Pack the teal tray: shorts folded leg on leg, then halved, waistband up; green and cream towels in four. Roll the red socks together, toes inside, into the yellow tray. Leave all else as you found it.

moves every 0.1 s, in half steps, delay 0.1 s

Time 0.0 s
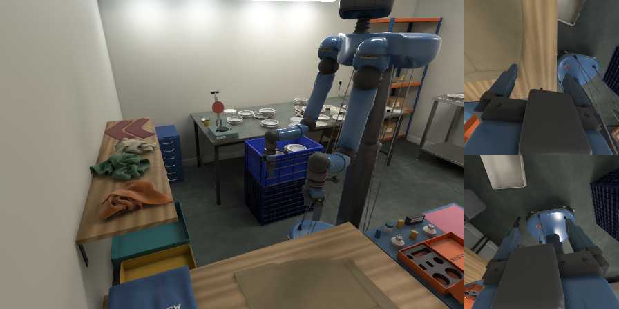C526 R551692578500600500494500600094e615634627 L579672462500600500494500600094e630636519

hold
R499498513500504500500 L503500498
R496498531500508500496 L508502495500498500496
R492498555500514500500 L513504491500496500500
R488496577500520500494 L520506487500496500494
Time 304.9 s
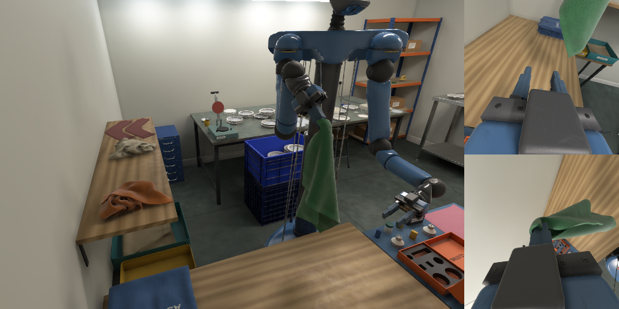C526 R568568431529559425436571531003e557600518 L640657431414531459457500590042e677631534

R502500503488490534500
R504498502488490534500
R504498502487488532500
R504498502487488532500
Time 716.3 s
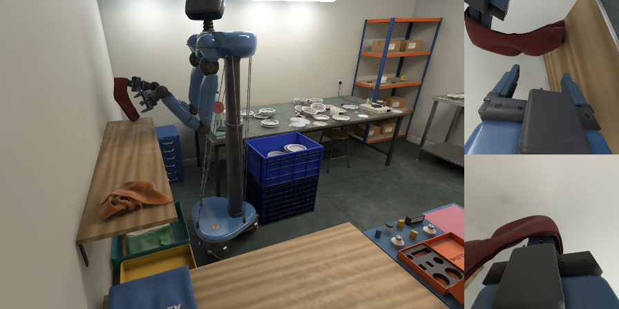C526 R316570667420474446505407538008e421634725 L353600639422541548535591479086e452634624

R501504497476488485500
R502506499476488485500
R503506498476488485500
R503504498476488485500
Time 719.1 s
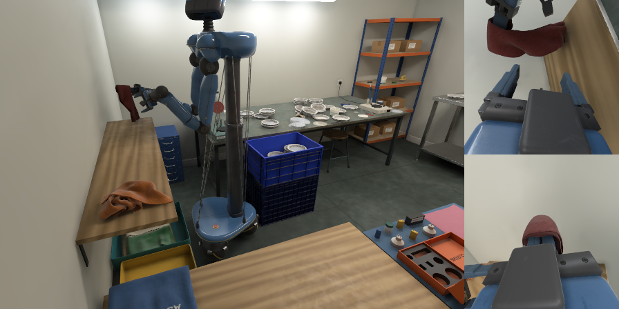C526 R318580665431469434427531561008e426634728 L353600639422541548535591479086e452634624

R503508498478488481500
R503508498479488482500
R503506501484490486500
R503504501489494490500
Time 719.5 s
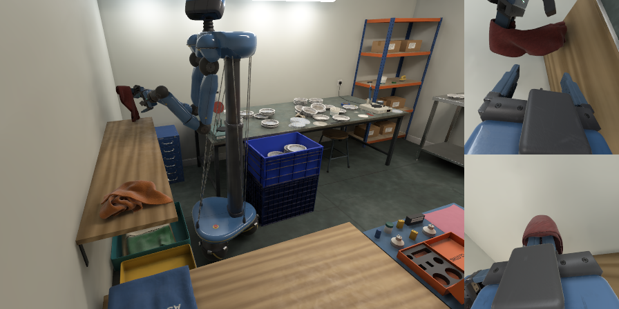C526 R319582664433469433428550548008e427634728 L353600639422541548535591479086e452634624

R502500499494496494500
R500498500498498497500
R500500500
hold
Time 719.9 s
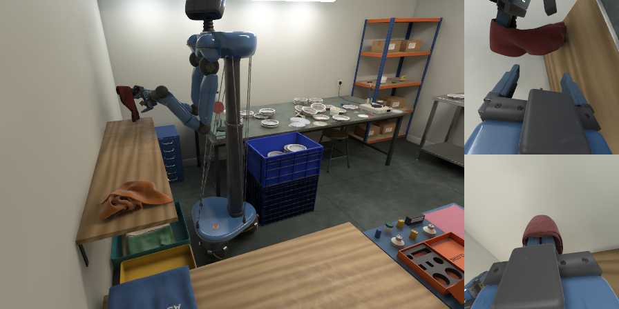C526 R319582664433469432429555545008e427634728 L353600639422541548535591479086e452634624

hold
R500498500
hold
hold
hold
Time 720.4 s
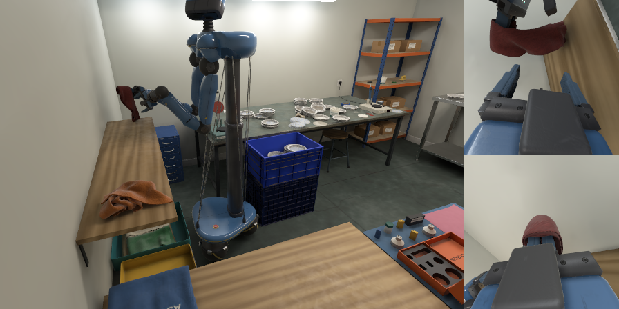C526 R319582664433469432429555545008e427634728 L353600639422541548535591479086e452634624

hold
R500500500497498495500
R502502499491496489500
R503504501488494484500
R503506501484490479500
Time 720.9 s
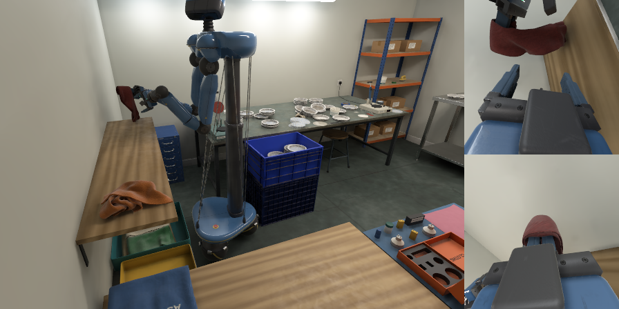C526 R319583664433470432431559542008e427634728 L353600639422541548535591479086e452634624

R502506499482490479500
R502506499482490479500
R502506499482490476500
R502504499482490476500
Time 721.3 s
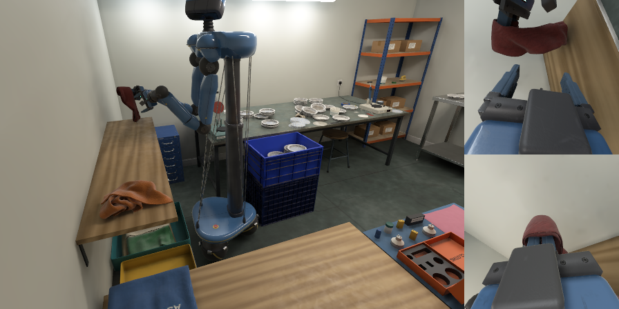C526 R320584664433471431439574529008e427635728 L353600639422541548535591479086e452634624

R502504499483490478500
R502506499483490478500
R502506499482492479500
R502506499482492479500
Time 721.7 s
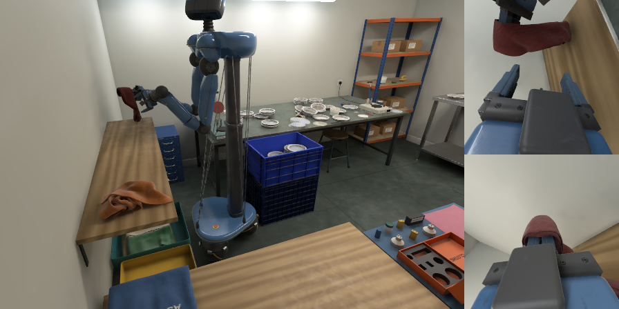C526 R320585664434475429452586514008e427635728 L353600639422541548535591479086e452634624

R502506499483490478500
R502504499482490476500
R502504499482490476500
R503504501483490478500
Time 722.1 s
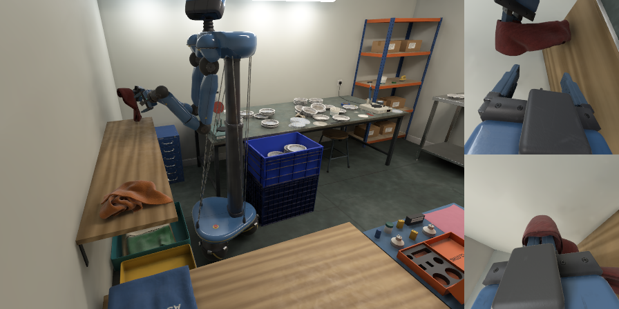C526 R320587663434476428467595499008e427635728 L353600639422541548535591479086e452634624

R501506502483492478500
R502506499483494478500
R502506499482494476500
R502504499482492476500
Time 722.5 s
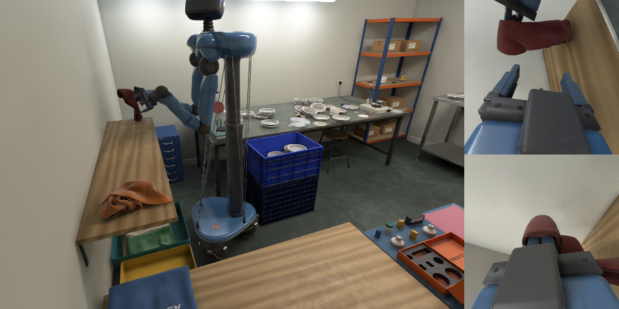C526 R320588663435479427485598485008e427635728 L353600639422541548535591479086e452634624

R502504499482492476500
R502506499482494476500
R502506499485494476500
R503506501485494476500
